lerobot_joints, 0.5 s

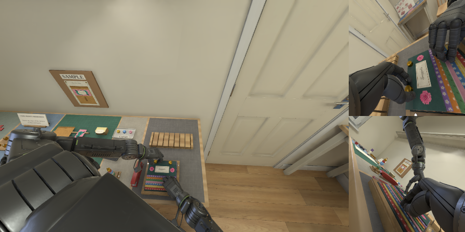R joints 11 9 -75 78 -24 7 36, 271 205 39, 17 62 -76, 20 73 65, 0, tips 8 36 101, 17 37 104, 3 43 106, -10 42 102, -23 40 92. L joints -12 70 -37 111 37 -20 15, 335 300 51, -1 -1 -100, -84 54 0, 22, tips 12 -22 105, 20 -56 105, 5 -57 105, -8 -34 55, -18 -33 50. Torso joints 867. Base. Head 33 46. Camera 119 46 738, 58 38 -72, 54 -84 0
{"right_j1.pos": 11.0, "right_j2.pos": 9.2, "right_j3.pos": -74.9, "right_j4.pos": 77.6, "right_j5.pos": -23.6, "right_j6.pos": 6.7, "right_j7.pos": 36.2, "right_grip.pos": 0, "right_thumb_x.pos": 7.7, "right_thumb_y.pos": 35.9, "right_thumb_z.pos": 101.2, "right_index_x.pos": 16.7, "right_index_y.pos": 36.7, "right_index_z.pos": 103.5, "right_middle_x.pos": 3.4, "right_middle_y.pos": 42.7, "right_middle_z.pos": 106.3, "right_ring_x.pos": -10.4, "right_ring_y.pos": 41.7, "right_ring_z.pos": 101.8, "right_little_x.pos": -23.2, "right_little_y.pos": 40.3, "right_little_z.pos": 91.7, "left_j1.pos": -12.3, "left_j2.pos": 70.4, "left_j3.pos": -36.5, "left_j4.pos": 111.3, "left_j5.pos": 37.4, "left_j6.pos": -20.0, "left_j7.pos": 14.8, "left_grip.pos": 28, "left_thumb_x.pos": 12.4, "left_thumb_y.pos": -21.6, "left_thumb_z.pos": 104.8, "left_index_x.pos": 19.8, "left_index_y.pos": -56.1, "left_index_z.pos": 105.1, "left_middle_x.pos": 5.5, "left_middle_y.pos": -56.7, "left_middle_z.pos": 105.3, "left_ring_x.pos": -8.3, "left_ring_y.pos": -33.8, "left_ring_z.pos": 55.1, "left_little_x.pos": -17.9, "left_little_y.pos": -32.8, "left_little_z.pos": 49.6, "t1.pos": 867.0, "forward.pos": 0.0, "left.pos": 0.0, "turn_left.pos": 0.0, "pan.pos": 32.8, "tilt.pos": 46.0}

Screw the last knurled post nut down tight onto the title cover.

{"right_j1.pos": 11.0, "right_j2.pos": 8.9, "right_j3.pos": -74.8, "right_j4.pos": 76.9, "right_j5.pos": -23.6, "right_j6.pos": 7.0, "right_j7.pos": 36.2, "right_grip.pos": 0, "right_thumb_x.pos": 8.7, "right_thumb_y.pos": 33.9, "right_thumb_z.pos": 101.2, "right_index_x.pos": 16.7, "right_index_y.pos": 35.7, "right_index_z.pos": 102.5, "right_middle_x.pos": 3.5, "right_middle_y.pos": 38.8, "right_middle_z.pos": 104.3, "right_ring_x.pos": -10.4, "right_ring_y.pos": 41.8, "right_ring_z.pos": 101.8, "right_little_x.pos": -23.2, "right_little_y.pos": 39.5, "right_little_z.pos": 91.0, "left_j1.pos": -28.8, "left_j2.pos": 31.2, "left_j3.pos": -6.7, "left_j4.pos": 119.6, "left_j5.pos": -5.5, "left_j6.pos": -59.5, "left_j7.pos": 52.8, "left_grip.pos": 22, "left_thumb_x.pos": 12.9, "left_thumb_y.pos": -27.2, "left_thumb_z.pos": 103.8, "left_index_x.pos": 19.8, "left_index_y.pos": -54.1, "left_index_z.pos": 105.1, "left_middle_x.pos": 5.5, "left_middle_y.pos": -54.1, "left_middle_z.pos": 104.9, "left_ring_x.pos": -8.3, "left_ring_y.pos": -34.0, "left_ring_z.pos": 55.4, "left_little_x.pos": -17.7, "left_little_y.pos": -32.9, "left_little_z.pos": 49.8, "t1.pos": 867.9, "forward.pos": -0.1, "left.pos": -0.1, "turn_left.pos": 0.0, "pan.pos": 32.8, "tilt.pos": 46.0}
